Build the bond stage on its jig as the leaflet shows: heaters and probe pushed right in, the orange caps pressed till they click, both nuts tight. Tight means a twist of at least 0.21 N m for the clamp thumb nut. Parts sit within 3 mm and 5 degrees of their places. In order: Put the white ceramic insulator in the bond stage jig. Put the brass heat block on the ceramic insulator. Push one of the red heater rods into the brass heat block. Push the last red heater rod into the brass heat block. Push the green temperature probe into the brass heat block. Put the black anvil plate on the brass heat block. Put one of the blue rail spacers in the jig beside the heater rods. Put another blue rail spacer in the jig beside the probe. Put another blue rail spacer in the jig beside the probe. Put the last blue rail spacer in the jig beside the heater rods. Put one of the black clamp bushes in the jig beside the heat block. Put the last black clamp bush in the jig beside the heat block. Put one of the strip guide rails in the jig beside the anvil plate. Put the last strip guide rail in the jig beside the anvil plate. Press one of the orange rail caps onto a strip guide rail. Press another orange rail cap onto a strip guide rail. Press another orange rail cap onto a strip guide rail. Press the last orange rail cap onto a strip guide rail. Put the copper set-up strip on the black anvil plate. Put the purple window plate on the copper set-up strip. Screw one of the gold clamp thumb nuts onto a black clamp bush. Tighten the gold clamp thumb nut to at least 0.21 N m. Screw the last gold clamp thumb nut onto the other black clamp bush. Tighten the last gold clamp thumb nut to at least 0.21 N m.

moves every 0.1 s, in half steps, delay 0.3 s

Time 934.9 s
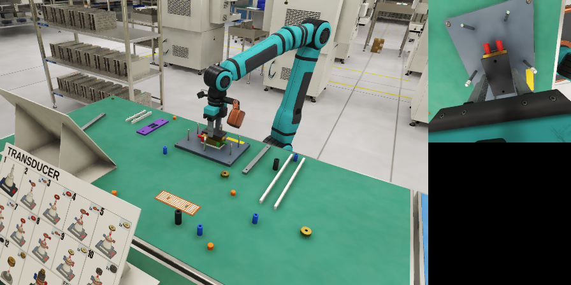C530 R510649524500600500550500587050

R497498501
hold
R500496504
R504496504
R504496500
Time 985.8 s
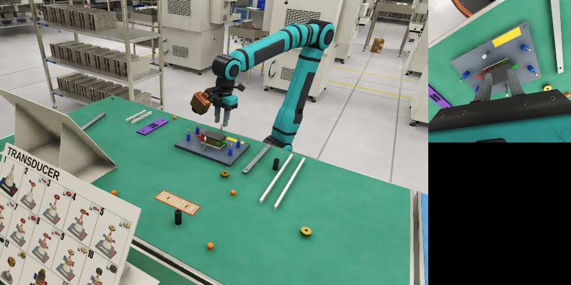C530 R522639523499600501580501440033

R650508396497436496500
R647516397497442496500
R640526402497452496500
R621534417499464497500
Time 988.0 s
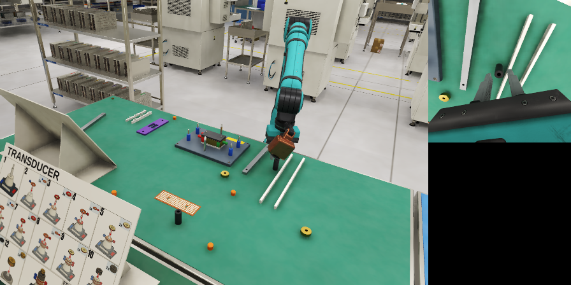C530 R570654488500600500600500500033

hold
R500504500
hold
hold
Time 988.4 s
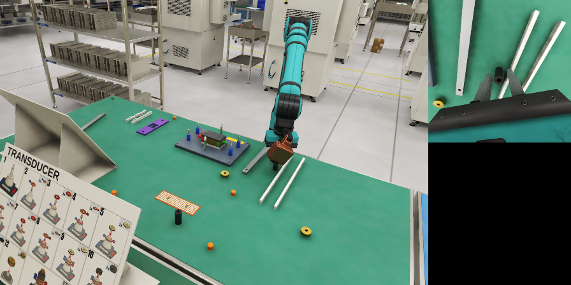C530 R570659489500600500600500500033

hold
R501498503500500500467
hold
hold
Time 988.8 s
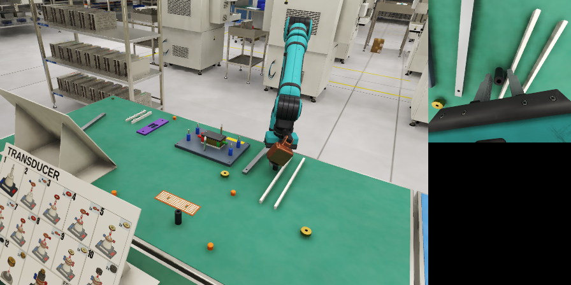C530 R570659488500600500600500500033

hold
R499496502
R499480502
R496458503500502500500
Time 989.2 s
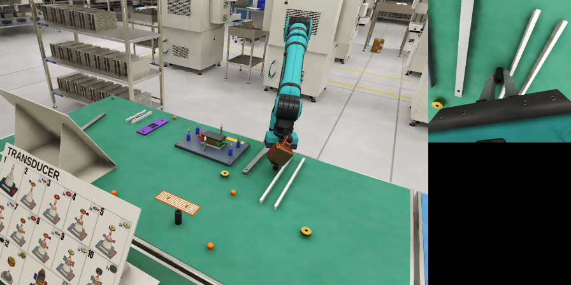C530 R570659488500600500600500500018

R484422505500508500500
R464390514500514500500
R430380523500524500500
R395384535500530500500
R364410544500536500500
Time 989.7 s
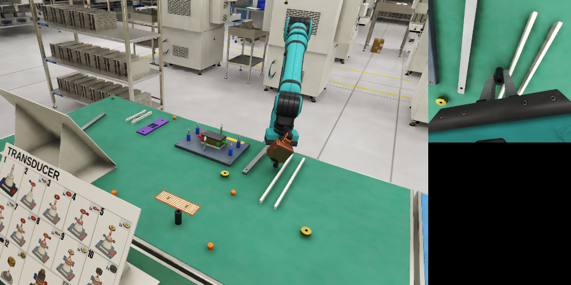C530 R569653489500600500600500498018

R344436550501540503500
R332462555501542503500
R325480556501542503500
R322492557501540503500
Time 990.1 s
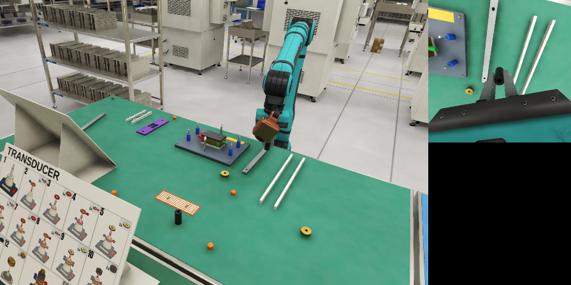C530 R554637493501600499599499483018

R324500558501538503500
R332508555501532503500
R347514551501524503500
R379520541
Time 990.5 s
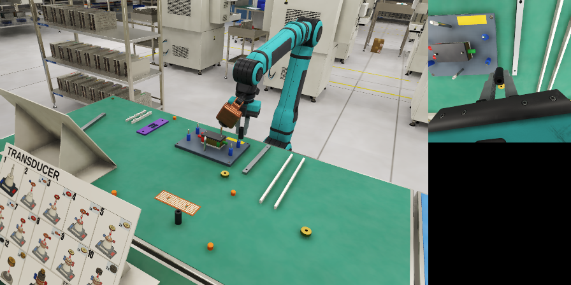C530 R528633501501600499592499462018

R416520530501508503500
R451518518
R475514510502502501500
hold
